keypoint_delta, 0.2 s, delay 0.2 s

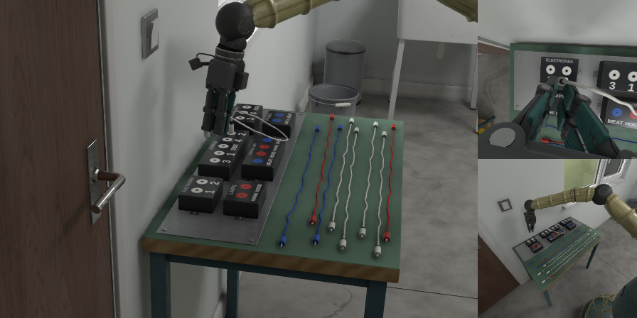R -39 612 1585, -17 98 -12, 40 19 90, 12. Camera 802, 1 40 92, 100 -2 0

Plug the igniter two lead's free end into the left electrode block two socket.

R508557481479499550462488532
